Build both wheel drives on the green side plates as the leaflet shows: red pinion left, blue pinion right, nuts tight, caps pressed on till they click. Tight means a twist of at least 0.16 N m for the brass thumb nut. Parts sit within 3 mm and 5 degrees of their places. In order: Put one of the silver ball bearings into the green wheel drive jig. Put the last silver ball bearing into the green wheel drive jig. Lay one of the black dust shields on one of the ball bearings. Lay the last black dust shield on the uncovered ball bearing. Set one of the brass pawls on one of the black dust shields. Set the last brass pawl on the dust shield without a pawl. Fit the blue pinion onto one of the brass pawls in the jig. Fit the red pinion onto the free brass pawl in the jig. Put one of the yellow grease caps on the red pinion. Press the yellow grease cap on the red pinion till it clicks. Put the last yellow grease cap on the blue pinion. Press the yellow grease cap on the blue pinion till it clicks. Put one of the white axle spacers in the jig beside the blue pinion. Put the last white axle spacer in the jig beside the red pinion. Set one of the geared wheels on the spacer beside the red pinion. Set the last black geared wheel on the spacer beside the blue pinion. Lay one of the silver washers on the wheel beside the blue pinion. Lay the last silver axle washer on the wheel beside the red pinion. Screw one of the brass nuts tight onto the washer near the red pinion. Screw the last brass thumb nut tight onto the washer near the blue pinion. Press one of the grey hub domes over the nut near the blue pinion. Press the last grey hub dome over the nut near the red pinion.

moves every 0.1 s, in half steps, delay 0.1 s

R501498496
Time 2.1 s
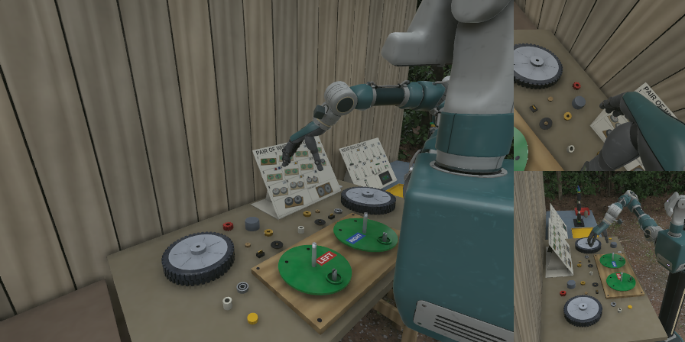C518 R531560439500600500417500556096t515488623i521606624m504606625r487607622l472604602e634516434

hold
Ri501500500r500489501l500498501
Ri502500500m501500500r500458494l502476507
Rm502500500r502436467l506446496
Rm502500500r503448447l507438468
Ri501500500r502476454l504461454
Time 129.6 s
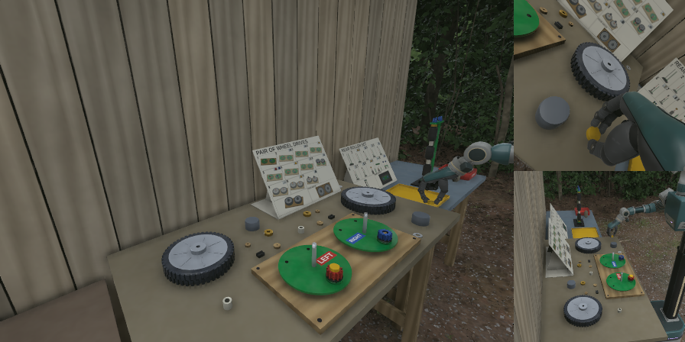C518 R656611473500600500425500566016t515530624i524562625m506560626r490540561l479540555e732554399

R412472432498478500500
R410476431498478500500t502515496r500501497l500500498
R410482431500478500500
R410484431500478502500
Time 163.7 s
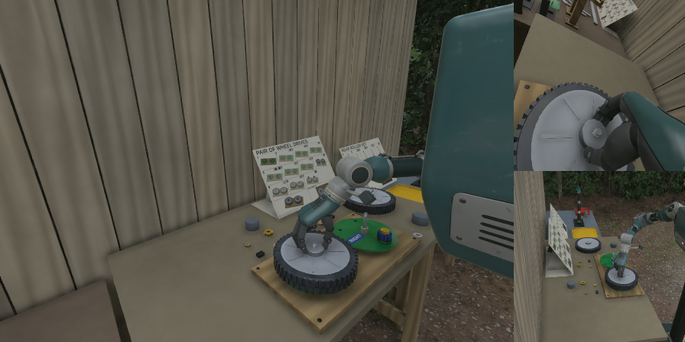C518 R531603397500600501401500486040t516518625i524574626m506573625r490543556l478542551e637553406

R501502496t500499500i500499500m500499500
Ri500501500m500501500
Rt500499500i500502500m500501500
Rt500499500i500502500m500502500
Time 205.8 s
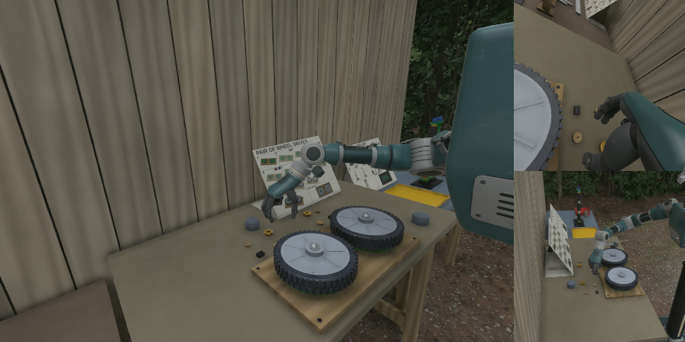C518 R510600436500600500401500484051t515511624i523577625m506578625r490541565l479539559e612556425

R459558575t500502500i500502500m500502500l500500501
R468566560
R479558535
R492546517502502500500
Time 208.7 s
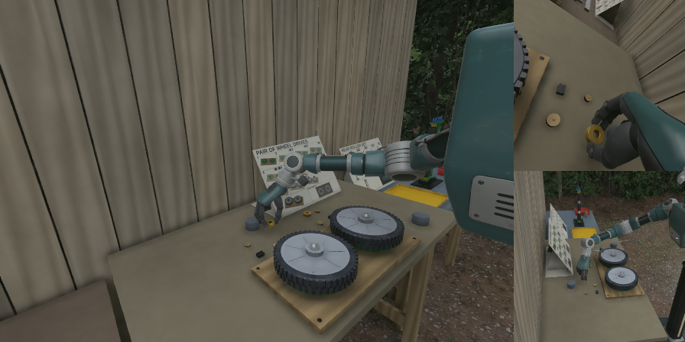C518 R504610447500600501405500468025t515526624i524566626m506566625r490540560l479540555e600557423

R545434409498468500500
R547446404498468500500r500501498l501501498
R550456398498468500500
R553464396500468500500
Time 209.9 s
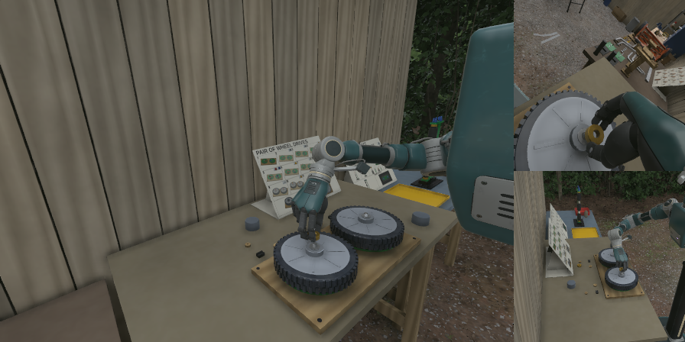C518 R532594397500600500440500420025t515526624i524566626m506566625r490543556l478541551e624556425

hold
hold
R498508498
R498516498
R498520498
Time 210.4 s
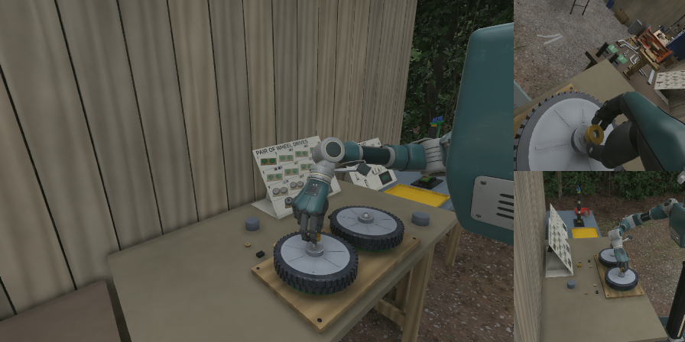C518 R532595396499600501441500419025t515526624i524566626m506566625r490543556l478541551e624557424

R498514498
R501510496
R501506496500508500500
R500504498500540498500
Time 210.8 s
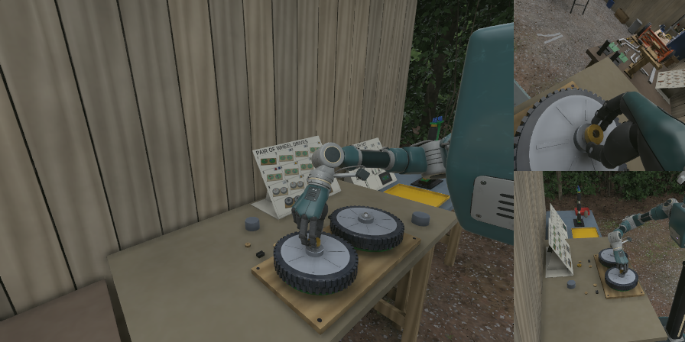C518 R532598397499600501441500419025t516525625i524565626m506565625r490543556l478541551e624557423

R500504498500574498500
R500504498500596500500
R500504498500602500500
R500504498500604500500
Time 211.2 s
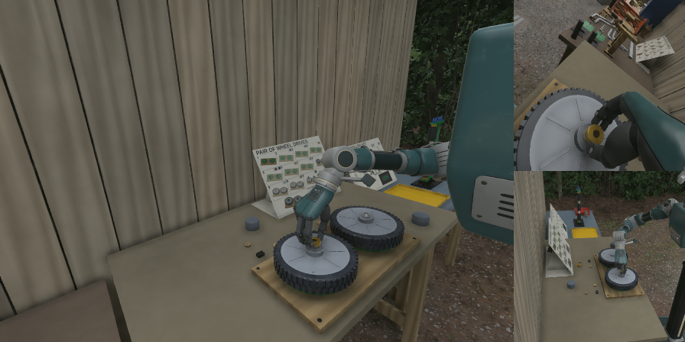C518 R531598397500600501414500450025t515525624i524565625m506565625r490543556l478541551e632559421

R500504498500598500500
R500502498502566500500
hold
hold
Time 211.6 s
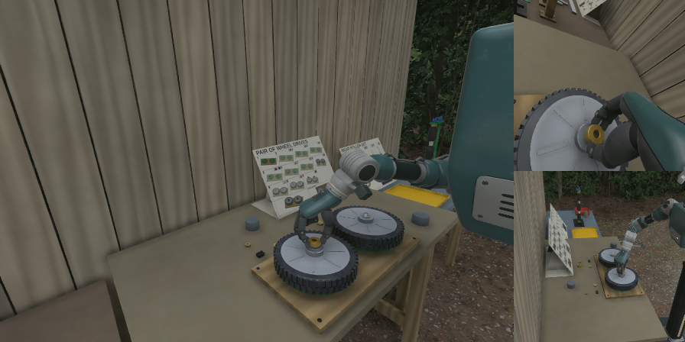C518 R531598397500600501401500511025t515525624i524565625m506565625r490543556l478541551e635566414

hold
Rt501509498i499496499m500497499
R504500503t499500500i500499500m500499500
R520498519t500499500i500501500m500501500
R532500535t500498500i500501500m500501500
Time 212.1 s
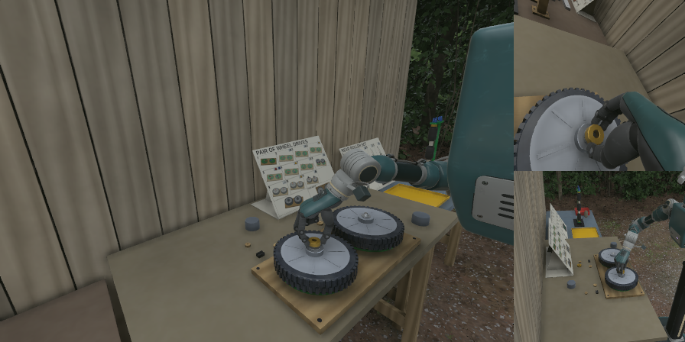C518 R531598397500600501401500511026t515525625i524566626m506565625r490543556l478541551e635566414

R503502535500498500500t500497500i499500499m500502500
R464502513500494500500t500496500i498495499m500503500
R451500459500492500500i499499499m500505500r500500503l500499502
R473500416500492498500m500505500r500499504l500498505
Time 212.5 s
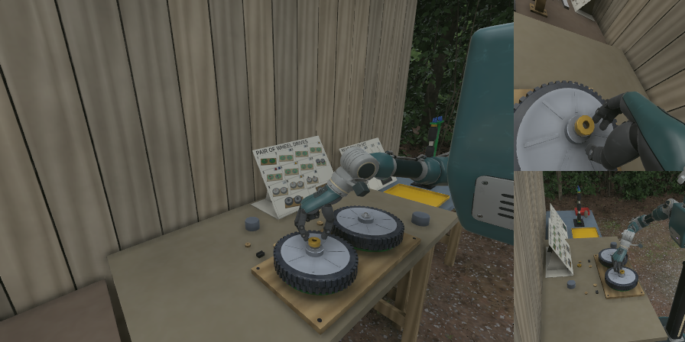C518 R530598402499600500400499509032t515522624i524569626m506568625r490543556l478541551e633566415

R521498420500492500500i500503500r500498507
R554498461500492502500t509508500
R551500537502492500500t503504500r500500504l500500502
R521500584500492500500r500500502
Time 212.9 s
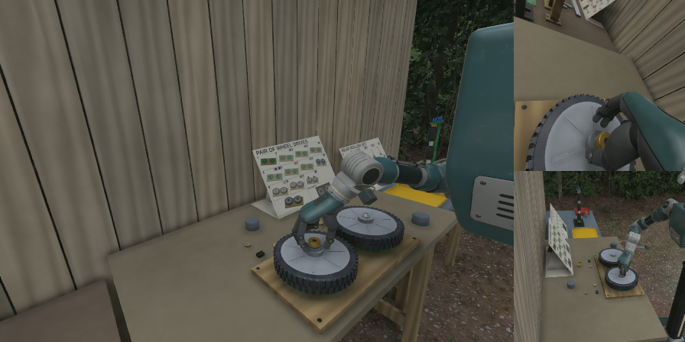C518 R534598391499600501400499503039t515520624i524572626m506575626r490540563l478539556e639565414

R473502579500494498500m499493499r500500502l501500502
R447504533500494498500i498494499m500490498
R453500457500492500500m500498500r500500502l500500502
R486498411502492500500l500500502
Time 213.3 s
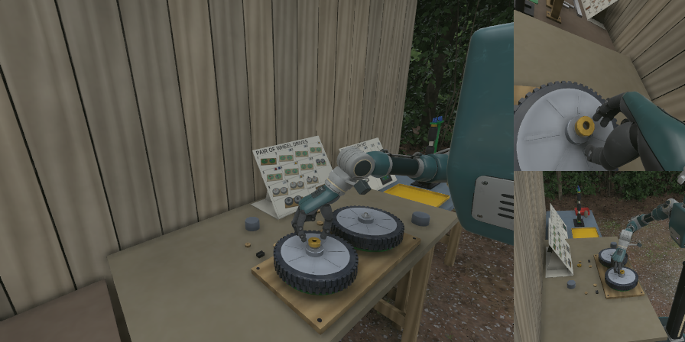C518 R529599402500600500400500497036t516521625i524573625m506572625r490541565l479539558e632564417

R531498421500492500500
R555498465500492500500t508508500m500501500
R544500544500494500500
R510500586500492500500t500501500
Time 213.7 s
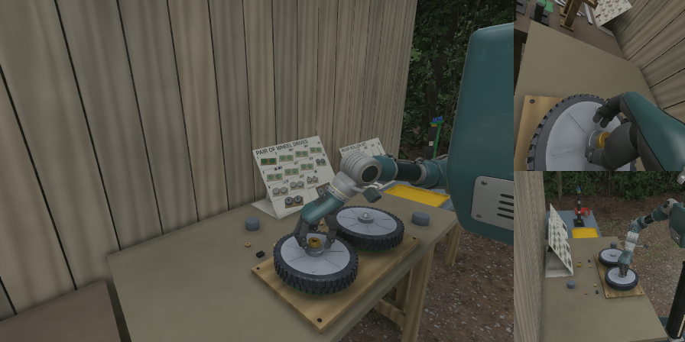C518 R533598391500600501400500492037t515520625i524572625m506572625r490541566l479539560e636565415

R467502576500494498500m499494499
R444504529502494498500m499491499
R458502452500492500500i499495500m500498500
R494498410502492500500i500499500
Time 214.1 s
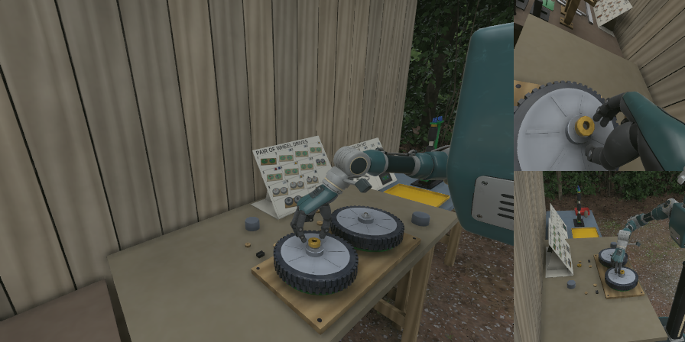C518 R528599402500600500401500486036t515521625i524573625m506572625r490541566l479539560e632562418

R541498425500492500500
R558498472500492502500t509508500
R540500546500492500500
R501500585500492500500t501501500
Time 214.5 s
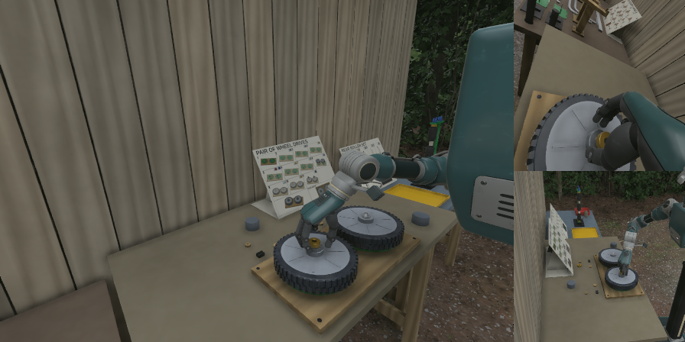C518 R536598392499600501402500480037t515521625i524572625m507574626r490541566l479539560e639560417

R456502573500494498500t499500500
R440504524500494498500m498490498
R465502449500492500500m500498500
R504498410502492500500
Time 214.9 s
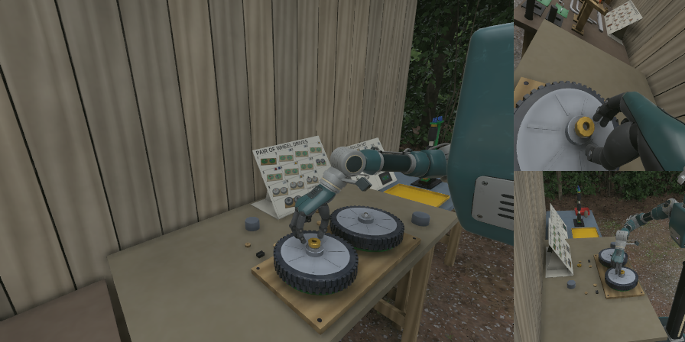C518 R529599402500600500403500475036t515521625i524573625m506572625r490541566l479539560e633560420

R548498430500494500500m500501500
R562498478500492500500t510508500
R533500551500492500500t504504500
R490500585500492500500t501501500
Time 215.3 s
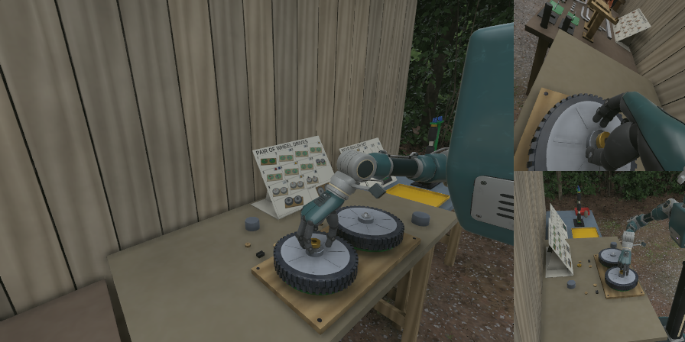C518 R535599391500600501405500470037t514520625i524572625m506572625r490541566l479539560e637560418

R448502568500494500500
R439502516502494498500m499491498
R469500445500492500500m500498500
R510498409502494500500
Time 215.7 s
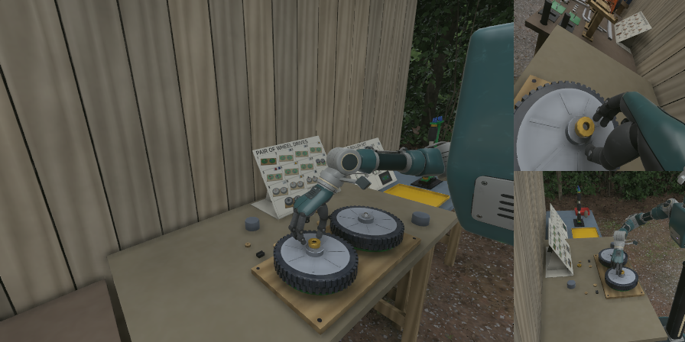C518 R527599401500600501407500464036t516522625i524573625m506572625r490541566l479539560e630560421

R525498423500496500500m500501500
Rt509508500
R499500492
hold
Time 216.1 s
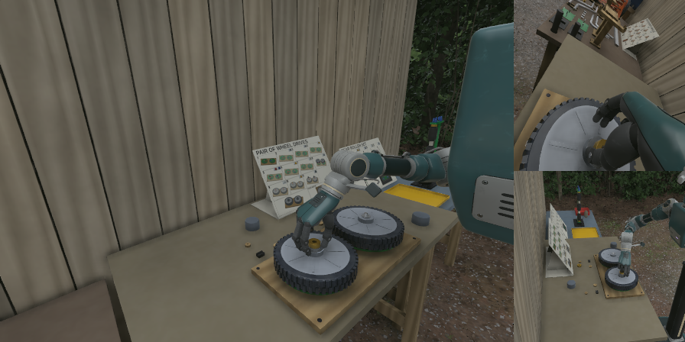C518 R530599389500600501408500461037t515521625i524572625m506572625r490541566l479539560e631561419

hold
Rt499500500
hold
R501500494
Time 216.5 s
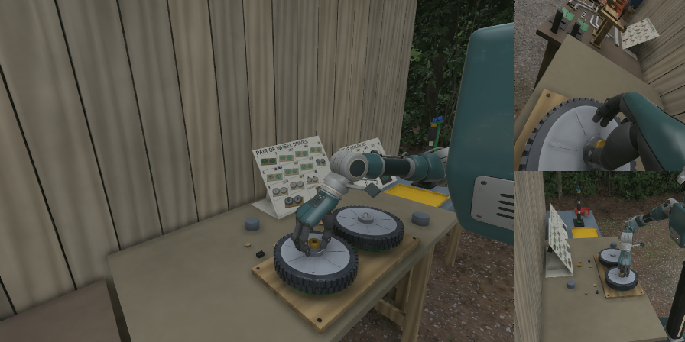C518 R530599390500600501408500462036t515521624i524572625m506573625r490541566l479539560e631561419

hold
hold
R500498498
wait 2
R529500510500496500500
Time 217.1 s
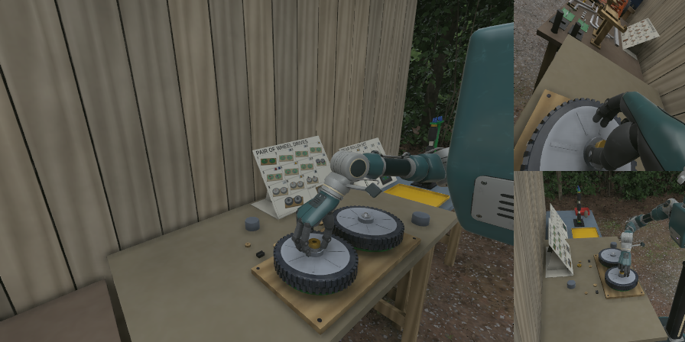C518 R531599389500600501408500462036t515521624i524572625m506573625r490541566l479539560e631561419

R553500527500494500500
R530500561500492500500
R481500580500492500500
R440502558502492500500m499493499
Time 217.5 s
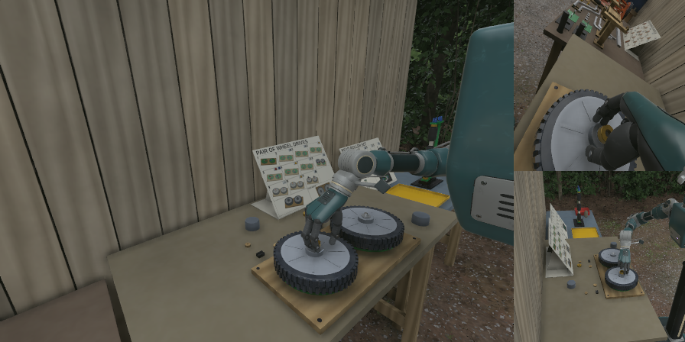C518 R536599396499600500410499457041t515521624i524572625m508582627r490541566l479539560e636556421

R436502509502494498500m499489498
R476502442500492500500m500497500
R522498414502494500500m500499500
R560498442502492500500m500501500e551488495
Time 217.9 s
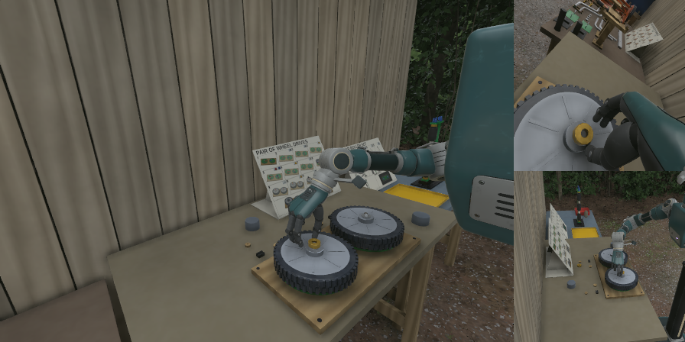C518 R527599398500600500412500453037t513520624i524572625m506571625r490541566l479539560e628559422

R564498493500492500500t509508500m500501500
R520500557500492500500t503503500
R471502581498492500500t501501500
R434502554502494500500
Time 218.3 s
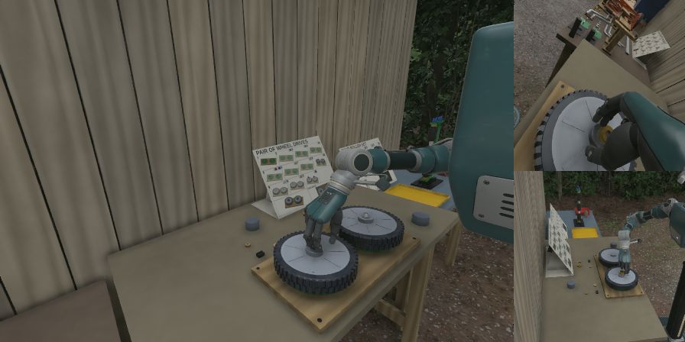C518 R536599396499600500415499447040t516521625i524572625m508581627r490541566l479539560e635555423

R437504502502494498500m498490499
R482502439500492498500m500498500
R531498417500492500500
R566498448500492500500
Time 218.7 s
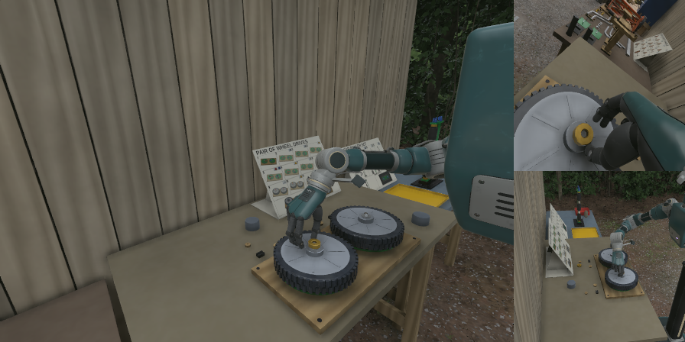C518 R527599398500600501418501443037t513520625i524572625m506572625r490541566l479539560e627557423

R563498500500492500500t507508500
R514500558500492500500
R461502577500492500500t500501500
R429500547502494500500
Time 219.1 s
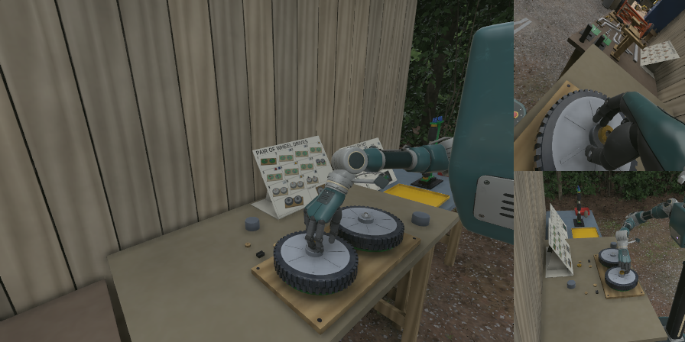C518 R538599395500600500421500438038t515521625i524572625m508577626r490541566l479539560e635555423

R436502495502494498500m498490498
R488500438500492500500m499498499
R541498421502492500500
R572498457500492500500t503501500m500501500
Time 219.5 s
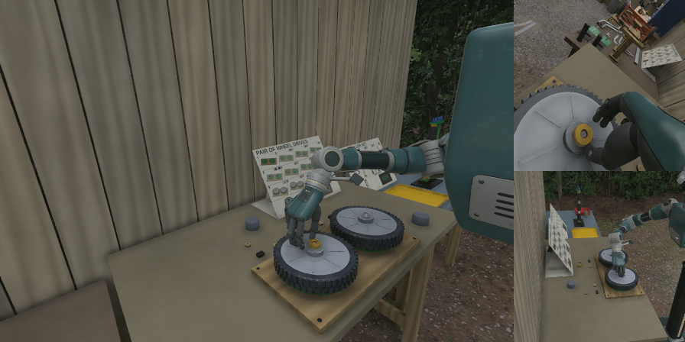C518 R527599397500600501425500434037t512520625i524572625m506571625r490541566l479539560e624557424

R562498506498492500500t509508500
R506500561500494500500
R452502570500492500500t500501500
R424502538502492500500
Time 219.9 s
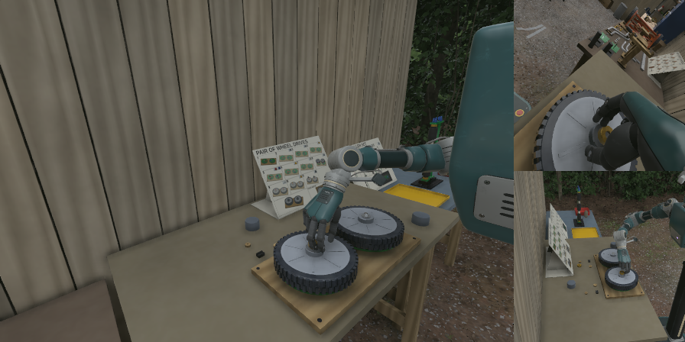C518 R538599395500600500429500430039t516521625i524572625m507577626r490541566l479539560e633555423

R437500489502494500500m499491499e437506505
R496500439500494500500m500498500
R550496426502492500500
R577500466500492500500
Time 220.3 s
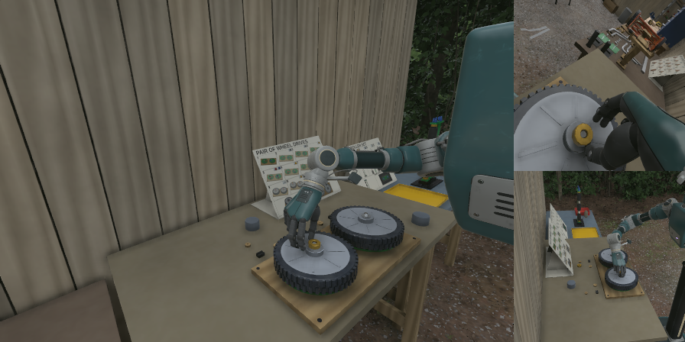C518 R527599396500600500433500426037t512520625i524572625m506572625r490541566l479539560e622556424

R563500513498492500500t511507500
R500500561500494500500
R443500565500492500500t501501500
R417500529502494500500
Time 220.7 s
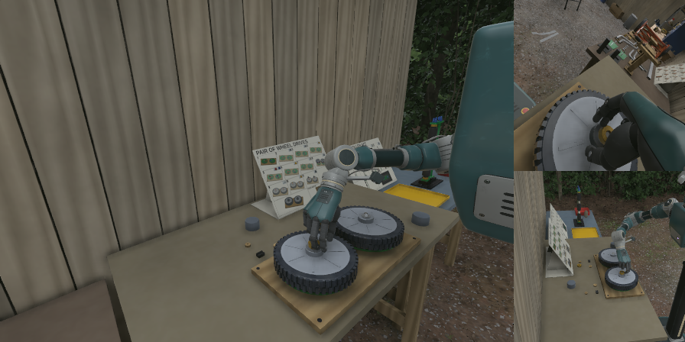C518 R536599397500600500438500422040t516522624i524572625m509580627r490541566l479539560e627554425

R431502487502494500500m498491498
R466502467
R489496476m500500499
R501496492m500501500
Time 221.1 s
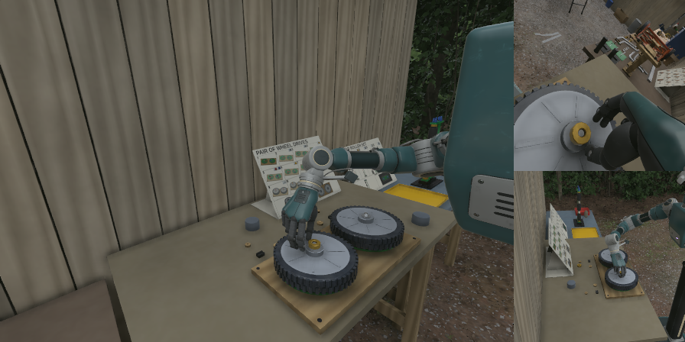C518 R525600397500600500441500419036t515521625i524572625m506572625r490541566l479539560e618556425

hold
hold
hold
hold
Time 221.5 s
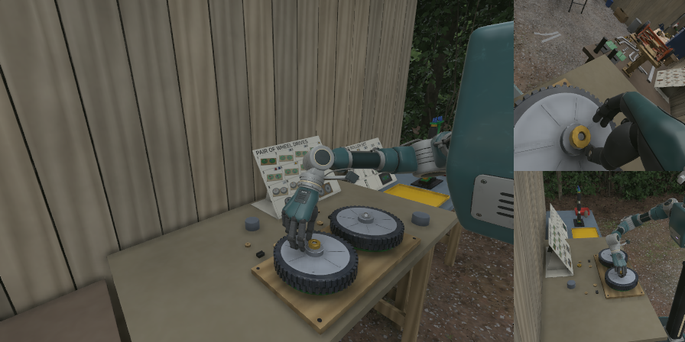C518 R525599397499600500441500419036t515521625i524572625m506573625r490541566l479539560e618556425

R499500496
hold
hold
R498500498
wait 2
R527498496t500506500i500495500m500496500
R549498493
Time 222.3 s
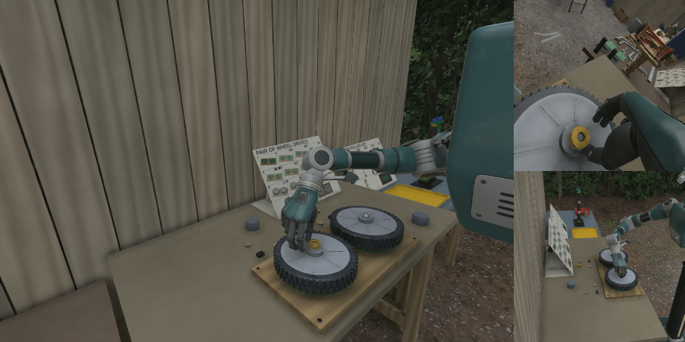C518 R526599396499600500441500419035t514522625i524571625m506572625r490541566l479539560e619556425

R547498492t501506500i500495500m500496500
Rt504501500i500495500m500496500
Ri500495500m500496500
R497500495500504498500i500495500m500498500
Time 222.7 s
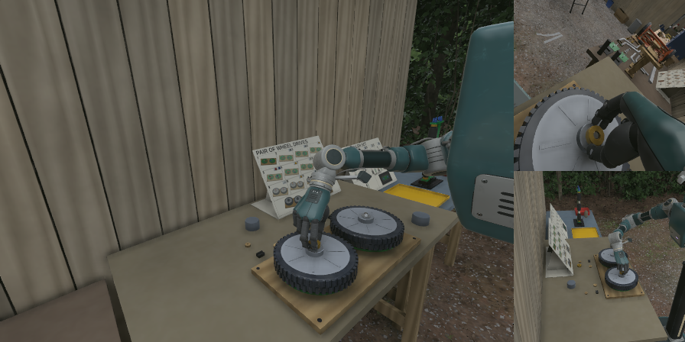C518 R532599396499600500441500419029t514523625i524566625m506568625r490541566l479539560e625555424

R498500498500530498500t501505499i500499500
R500500500500556500500t501518496i499496498m500496498r500500498l500500498
R500500498500572500500t502529491i498490496m500490496r500500497
R499498496500576500500t504534488i497485495m500486494l501500497
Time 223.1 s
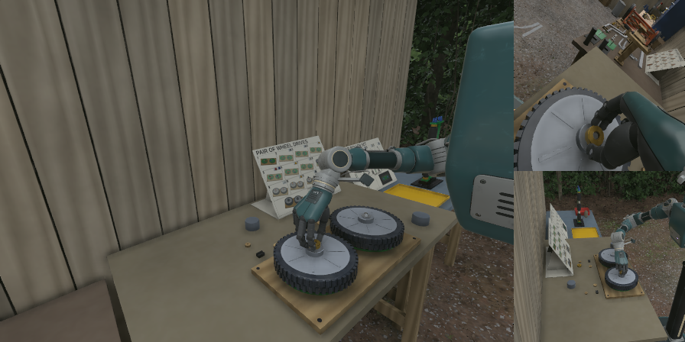C518 R532599396500600500423500436026t513525624i524564625m506566625r490541565l478539559e628556424

R497498495500576500500t506528491i497487496r500500497l501501497
R496498497502576502500t510531489i497486495m499485493r500500497
R496498499502578500500t513531489l500500498
R498498502500574500500t515531489i498488496r500500497l500500498
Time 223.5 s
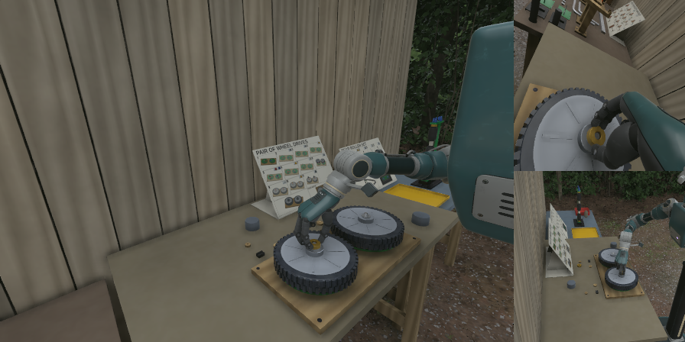C518 R532600396500600501401500483023t506526624i524562625m507567625r490541562l479540556e635559419

R498498502500550500500t517531489m498484494l500500498
hold
R498498502502506500500t520531489m499483493r499501497l500501498
Rt521532488i496489496l500501498
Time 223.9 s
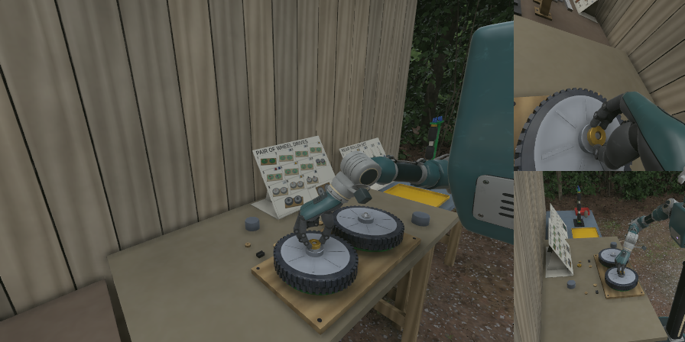C518 R531600396500600500401500510022t504527623i525561625m506567625r491541559l479540554e635565415

hold
Rt512517497i498494498m499491497r501500500
R498496502t499500500i500499500m499500500r501499502l500499501
Rt500499500i501500500m499501500
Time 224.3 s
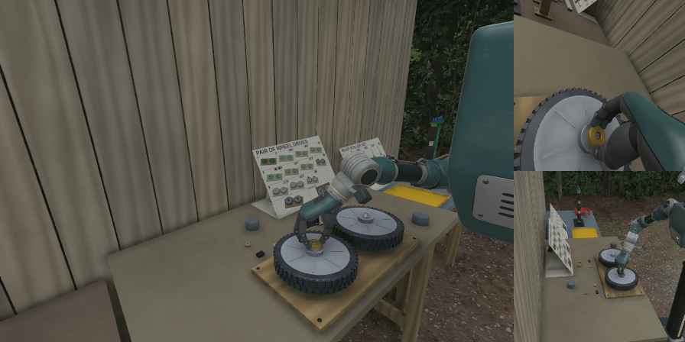C518 R531599396499600500401499511023t504526623i525562625m507567625r490541557l478541552e635565415

Rt500499499i500500499m499502500r500500501
Rt500499499i500501499m500503500
Rt500498500i500502500m500503500
R502492498t505492500i500511500m500508500r500500502l500500502
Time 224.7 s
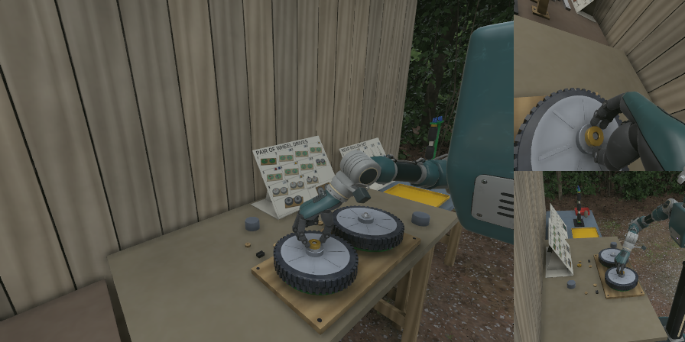C518 R531599396499600501401499512029t504524623i526564625m506570625r491541559l478540553e635565415

R502478502t508489501i498517500m500512500l501499504
R503468521t508492501i498513500m500509500l500500503
R505468551t506496501m500503500r499500502l500500503
R511478582l500500502
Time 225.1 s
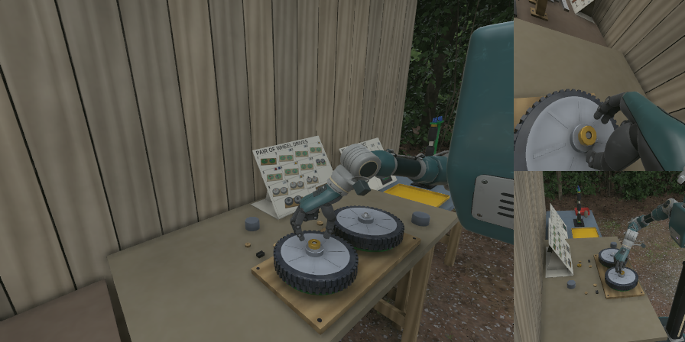C518 R532594401500600501401500512051t513514624i524579625m506580625r491541561l478540556e636562417

R514488605m500499500r499500502
R515498613t501501500r500500502l500500502
R514502617r500500502
R514506617r500500502l501500501
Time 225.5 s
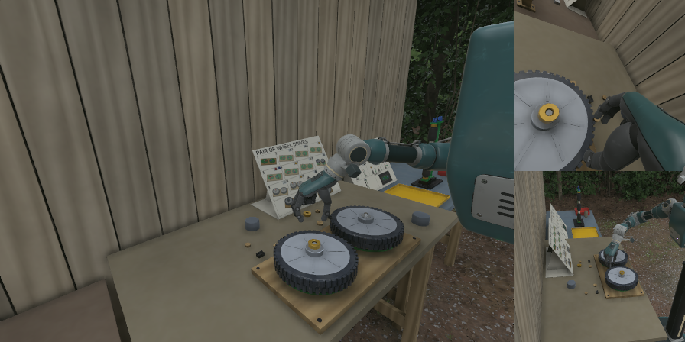C518 R535593423500600500401500511050t514514624i524579625m506579625r490541564l478540559e641554421

R514510617t501500500r500500502
R517514615
R517516615
R515522613
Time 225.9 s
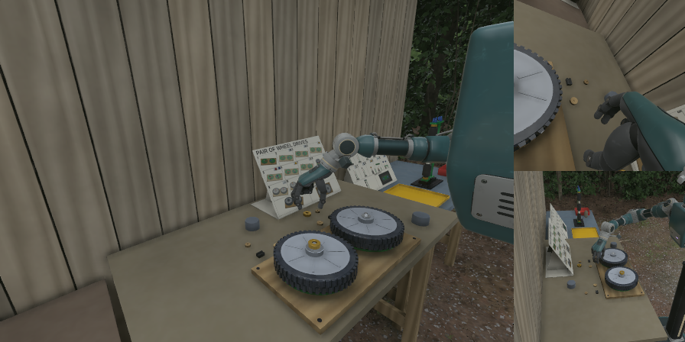C518 R537595444500600500401500511050t515514624i524579625m506579625r490541565l479540559e642550423

R513526613
R513534611
R513540609
R515552599
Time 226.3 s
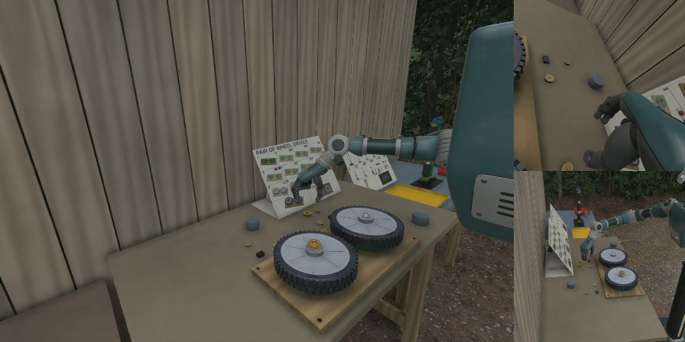C518 R540601467499600499401499511050t515514624i524579625m506579625r490541565l479540559e636550425

R512562588
R509564566
R505556539
R504538513
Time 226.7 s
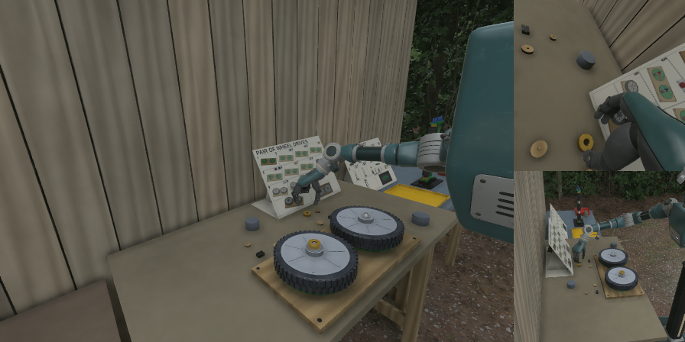C518 R541613484499600499401499511050t515514624i524579625m506579625r490541565l479540559e625553426

R502518500
hold
hold
hold
hold
